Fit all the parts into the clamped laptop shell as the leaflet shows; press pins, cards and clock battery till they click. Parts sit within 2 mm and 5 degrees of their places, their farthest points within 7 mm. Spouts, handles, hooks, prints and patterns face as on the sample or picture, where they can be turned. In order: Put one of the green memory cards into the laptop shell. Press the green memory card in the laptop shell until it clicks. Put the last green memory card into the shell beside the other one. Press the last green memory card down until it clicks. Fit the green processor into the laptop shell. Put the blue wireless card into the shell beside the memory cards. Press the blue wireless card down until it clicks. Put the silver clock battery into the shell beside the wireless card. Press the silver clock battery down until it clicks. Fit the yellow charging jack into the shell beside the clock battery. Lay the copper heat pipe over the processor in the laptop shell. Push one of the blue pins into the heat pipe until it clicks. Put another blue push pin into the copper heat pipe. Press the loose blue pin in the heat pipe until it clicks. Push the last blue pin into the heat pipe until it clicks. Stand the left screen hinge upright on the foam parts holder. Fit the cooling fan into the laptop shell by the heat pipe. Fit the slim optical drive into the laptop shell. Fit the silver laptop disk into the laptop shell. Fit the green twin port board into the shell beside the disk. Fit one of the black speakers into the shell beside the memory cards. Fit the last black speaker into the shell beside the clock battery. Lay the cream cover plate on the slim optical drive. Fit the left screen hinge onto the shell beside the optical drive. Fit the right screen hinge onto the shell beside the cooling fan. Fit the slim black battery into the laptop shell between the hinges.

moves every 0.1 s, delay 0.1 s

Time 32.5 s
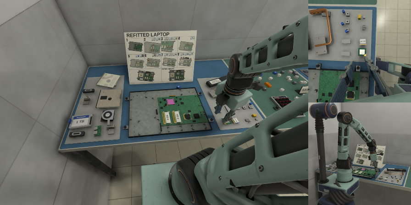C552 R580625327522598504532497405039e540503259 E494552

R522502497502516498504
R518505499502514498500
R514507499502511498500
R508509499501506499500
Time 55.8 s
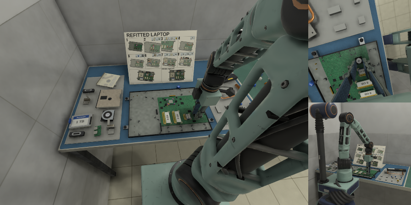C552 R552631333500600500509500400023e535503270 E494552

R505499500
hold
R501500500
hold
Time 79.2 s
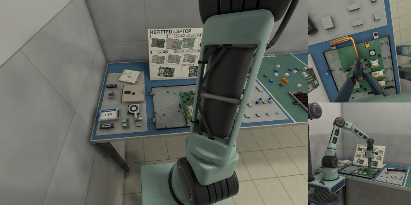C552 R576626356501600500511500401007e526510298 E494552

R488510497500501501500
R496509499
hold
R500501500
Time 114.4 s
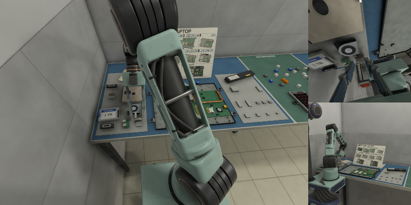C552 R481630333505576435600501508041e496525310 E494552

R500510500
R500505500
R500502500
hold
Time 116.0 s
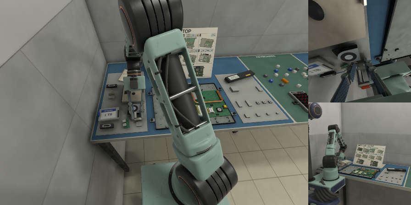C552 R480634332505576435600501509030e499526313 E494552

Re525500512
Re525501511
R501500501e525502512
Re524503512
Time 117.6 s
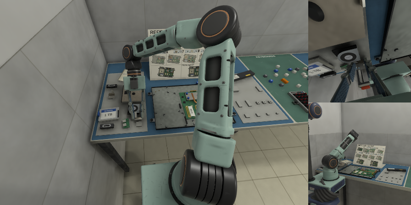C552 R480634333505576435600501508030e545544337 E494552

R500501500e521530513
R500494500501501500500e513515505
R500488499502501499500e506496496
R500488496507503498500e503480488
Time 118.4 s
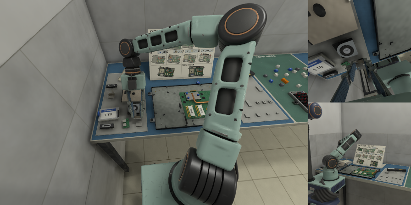C552 R481629331504588452600495499030e553539332 E494552

R500498495517506496500
R500498495517507496500
R500498495517507497500e492470466
R501498495516506497500
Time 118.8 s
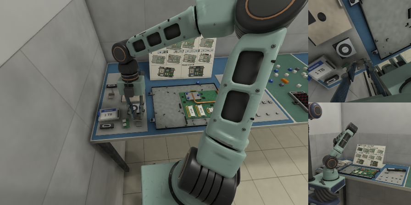C552 R481628328505598479599492486030e550521314 E494552

R501498494516506497500
R501498495516506497500
R501498495516506497500
R501499495516507496500
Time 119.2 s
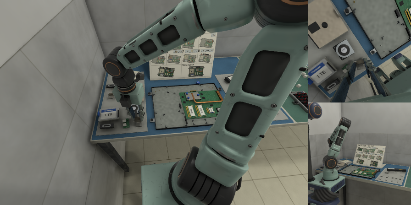C552 R481627326509600500597492476030e545512301 E494552

R501499495517507496500e473483455
R500499494517506497500
R501500495516506497500
R501500495515506497500
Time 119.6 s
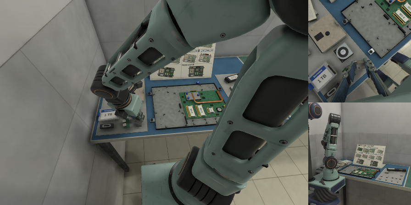C552 R482627324516595527593495463030e530503275 E494552

R500500496514505497500e487499490
R500501496512505498500e497502516
R500503498510504499500e497504525
R499506499506502499500e496504522
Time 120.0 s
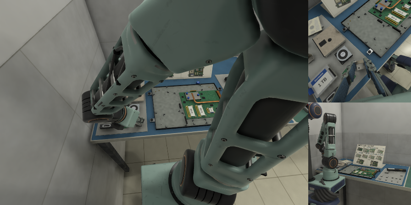C552 R482628322522588541590498456030e526503274 E494552

R499508499502501500500
R500505500
hold
hold
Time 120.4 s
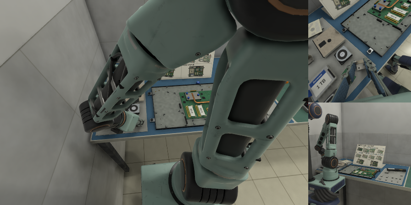C552 R482630322523587544589500455030e525504281 E494552

R500500500
hold
R500502498
R500503497
R500503498
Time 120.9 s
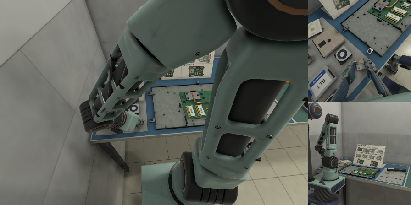C552 R482631321523587544589500455030e525505282 E494552

R499503498500500500510
R499503498500500500507
hold
hold
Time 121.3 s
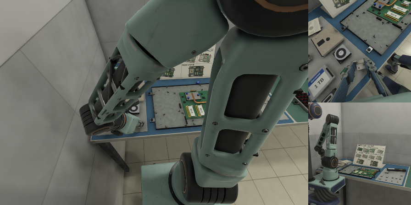C552 R482632321523587544589500455036e524505284 E494552

hold
hold
R500491500
R500484500
R500488499e505496481
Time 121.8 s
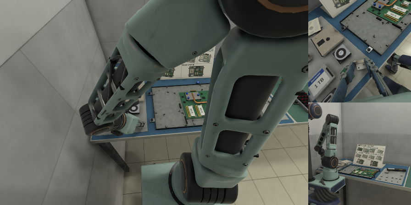C552 R482631320523587544589500455037e525505281 E494552

Re506500507
Re507503521
Re508505526
R500499501e510506527
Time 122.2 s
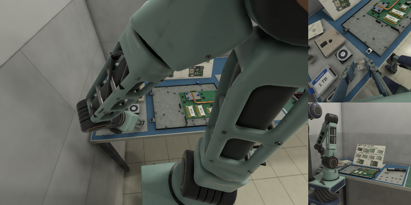C552 R482628321523587544589500455037e528505283 E494552

R500489502499497499500e520505520
R499477503498493499503e528503508
R499480505497488498500e529504509
R499491506496484497503e525507517
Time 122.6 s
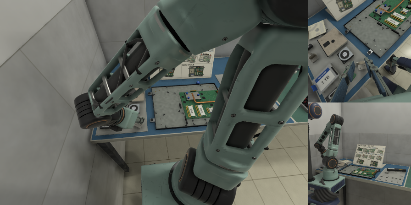C552 R482622321521587544592499460038e535506288 E494552

R499498507495482497500e522510521
R498500507495482497500e520511520
R498500507495482497500e519512520
R498500507496483496504e519512520
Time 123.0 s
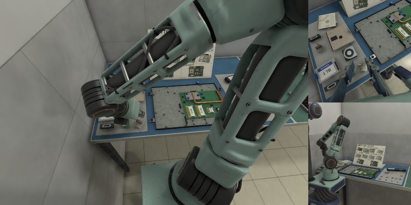C552 R481620325512590542599493488041e548512299 E494552

R499501507496482497500e518514518
R498501507495482497500e518514517
R499501507495483497500e517515517
R499501507496483497504e516516517
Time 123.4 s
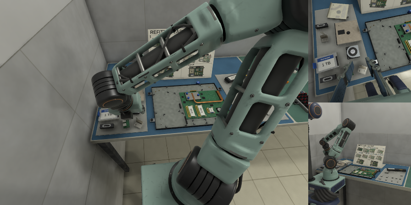C552 R480620328505593537598488517045e556518307 E494552

R499501506496483497500
R498501507495482497500
R498502507495482497500
R499502507496482497504
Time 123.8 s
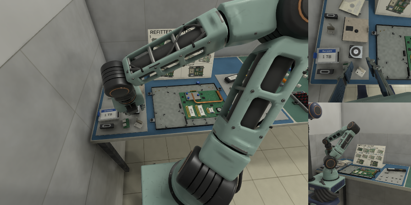C552 R479621331499595531589486543049e563525314 E494552

R499502506496483497500
R499502506495483497500
R499502507495482497500e508519515
R499502507496482497504e506519515
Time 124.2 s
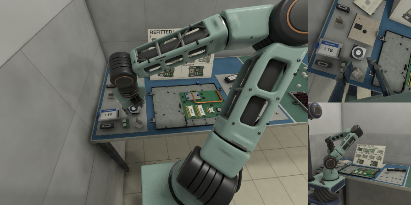C552 R479622334496597524574487566053e567533320 E494552

R498502507496483497500e504518514
R499502507495482496500e502517514
R499502507495482497500e501516513
R499502506496483497503e501515513
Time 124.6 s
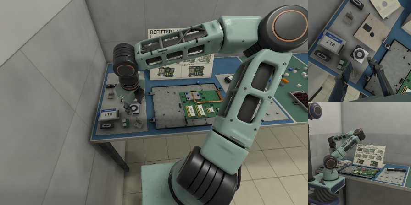C552 R478622337495599515552489585057e569540326 E494552

R499502506496483497500e499515512
R499503507496483497500e498515512
R499503506496483497500e496514511
R499503506496483497504e495513511
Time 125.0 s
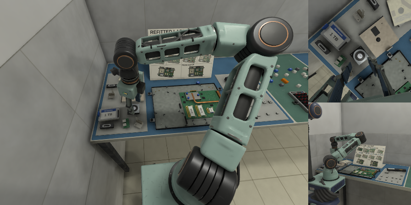C552 R478624339496600508531493595060e568546330 E494552

R499503506496484497500e495512510
R499504506496486498500e494511509
R499505505497488498500e494510508
R499506504498490498500e495509507
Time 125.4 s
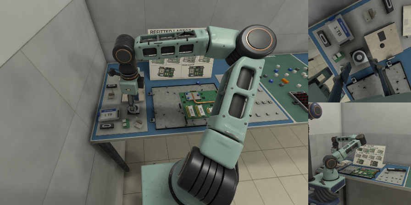C552 R477625342498600501507499600064e566551335 E494552

R499508502499493499500
R500508501
R500505500500499500500
R500502500
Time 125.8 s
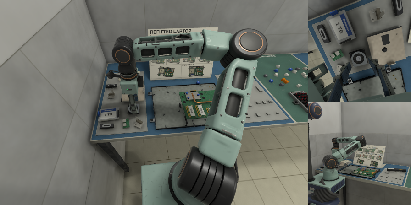C552 R477628343500600499496501600064e565554337 E494552

hold
hold
R500505499
R500509499499499500500
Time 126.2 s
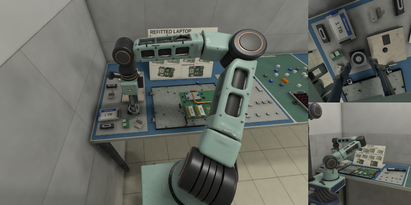C552 R477629343500600499496501600064e565555337 E494552

R500509499
R500505500
R500502500
hold
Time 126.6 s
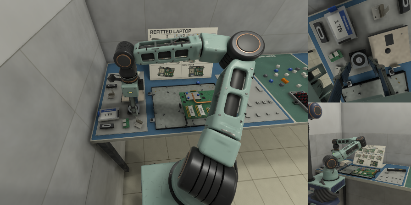C552 R477632342500600498495502600064e565556338 E494552

R500500500500500500483
hold
hold
hold
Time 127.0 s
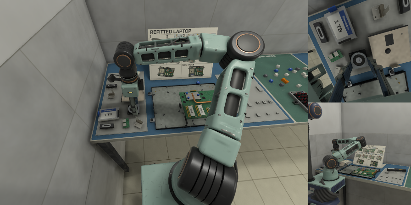C552 R477632342500600498495502600055e565556338 E494552

hold
hold
R501499500500500500490
R504494501
R509488502
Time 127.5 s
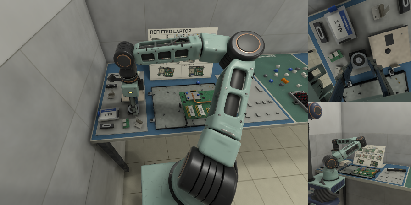C552 R477632342500600498495502600055e565556338 E494552

R524488505e523500489
R540492508e537505483
R550495511500499500500e544508477
R551498511e542509474
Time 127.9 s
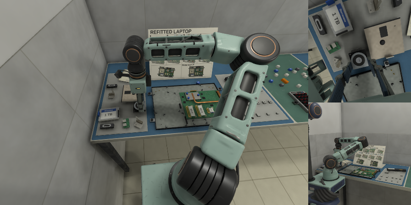C552 R490627345499600498495502600055e580557330 E494552

R552499511e540510472
R552498511e536510471
R551499511500499499500e533510471
R550499511e529510471
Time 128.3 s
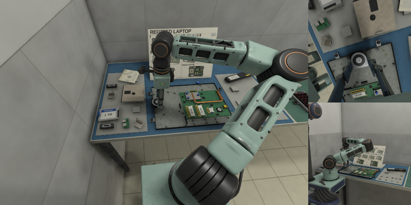C552 R513626350498600498494502600055e597562317 E494552

R552499511e527511470
R552498511e524511470
R551498511500499499500e520509472
R551499511e517509474
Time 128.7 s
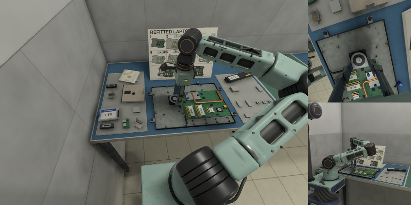C552 R536626355498600499493501600055e608567304 E494552

R550499510e513499472
R551498511e510491471
R551498511
R551499511501499499500
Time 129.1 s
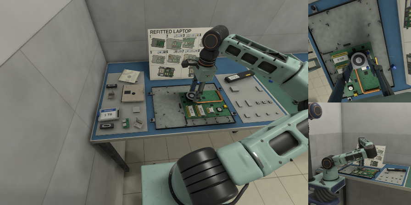C552 R555625360498600498492501600055e612567295 E494552

R550499511
R546500510500499500500e502493486
R538504508
R528508506
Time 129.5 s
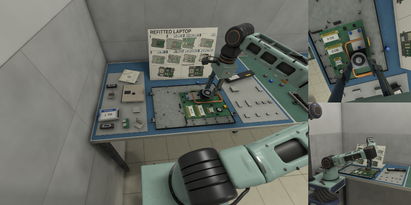C552 R577625365498600499490501600055e615566287 E494552

R515510503
R504509501
R499506500
hold
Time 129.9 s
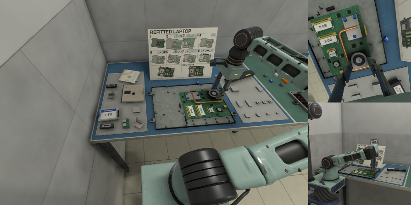C552 R584629366498600499490501600055e616567285 E494552

hold
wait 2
R500503501
R499505501
R499506501
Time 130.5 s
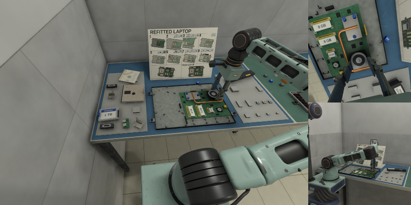C552 R584630366498600499490501600055e616568285 E494552

R500505500
R500505500
R500504500
hold
